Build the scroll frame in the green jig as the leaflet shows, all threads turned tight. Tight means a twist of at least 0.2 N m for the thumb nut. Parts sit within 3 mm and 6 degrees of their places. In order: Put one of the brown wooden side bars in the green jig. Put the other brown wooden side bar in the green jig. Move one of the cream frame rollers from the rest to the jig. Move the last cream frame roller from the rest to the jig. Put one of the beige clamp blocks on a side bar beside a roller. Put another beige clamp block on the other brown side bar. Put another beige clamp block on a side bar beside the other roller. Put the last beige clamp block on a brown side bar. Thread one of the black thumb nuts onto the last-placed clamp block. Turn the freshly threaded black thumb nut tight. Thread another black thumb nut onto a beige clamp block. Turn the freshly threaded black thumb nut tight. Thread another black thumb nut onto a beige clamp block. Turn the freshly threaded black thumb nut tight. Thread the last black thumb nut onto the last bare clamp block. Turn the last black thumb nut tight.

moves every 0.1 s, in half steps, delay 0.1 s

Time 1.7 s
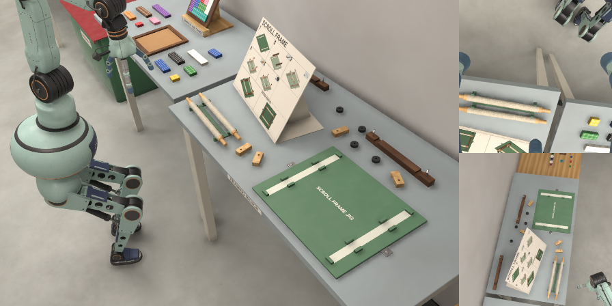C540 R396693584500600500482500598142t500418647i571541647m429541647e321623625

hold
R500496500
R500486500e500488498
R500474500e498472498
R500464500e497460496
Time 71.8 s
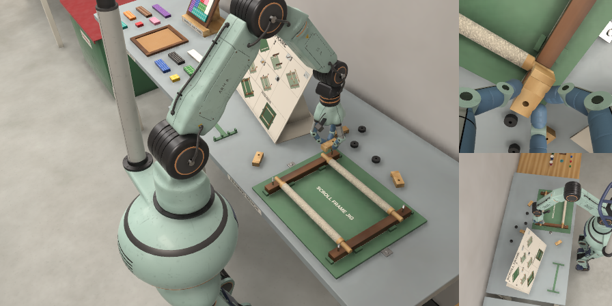C540 R555735532503600494448507585021t500476646i512511643m489511643e506608502

R498510502
R500510502
R500510500
R500512500
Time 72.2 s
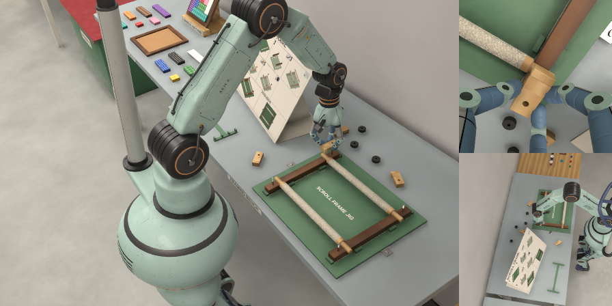C540 R555736532503600493448508585021t500476646i512511643m489511643e507609503

R500512500
R500512500
R500512500
R500512500
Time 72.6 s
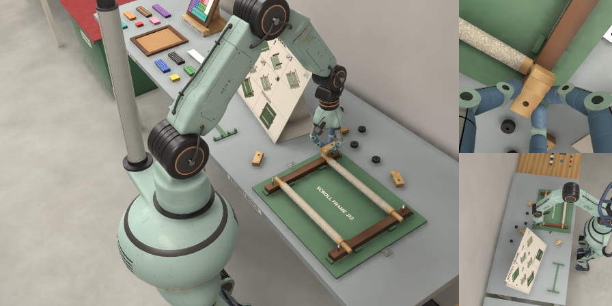C540 R555739532503600493448508585021t500476646i512511643m489511643e508611504

R500512500
R500512500
R500510500
R498510500
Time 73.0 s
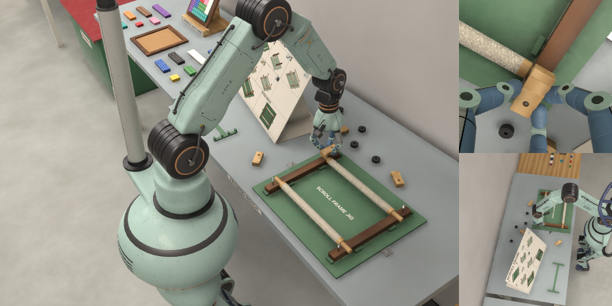C540 R555742532503600493448508585021t500476646i512511643m489511643e509612505

R498512500
R500512500
R500510500
hold
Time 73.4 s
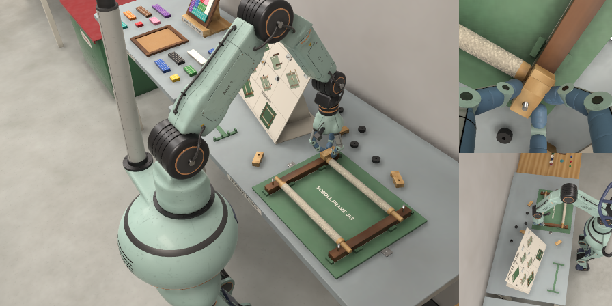C540 R555744532503600493448508585021t500476646i511511642m489511642e510614506

hold
Rt500510496i497494498m503494498
Rt500504498i499498499m501498499
Rt500499500i501500500m499500500
Rt500497500i502501500m498501500
Rt500498500m498501500
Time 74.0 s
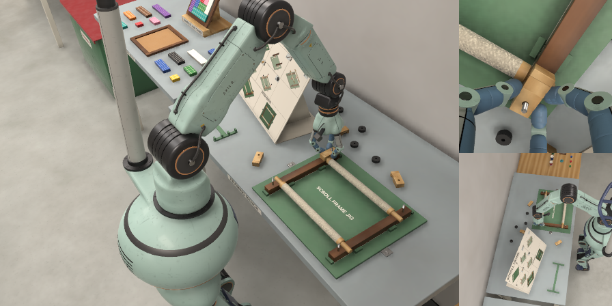C540 R555744532503600493448508585022t500475646i512512642m489512643e510614506

hold
Rt500498500i504502501m497501501
Rt500497500m497501500
R500496500t500498500i505502501m498501500
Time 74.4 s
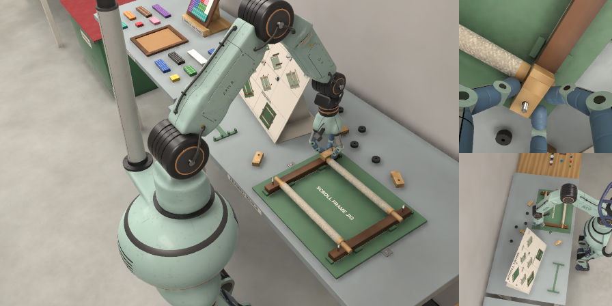C540 R555744532503600493448508585026t500473646i513512642m487513643e510614506

Rt500500499
R500498502t500501500i505501501m497501501
Ri505501502m494501502
Rt500499501i506501503m492501503
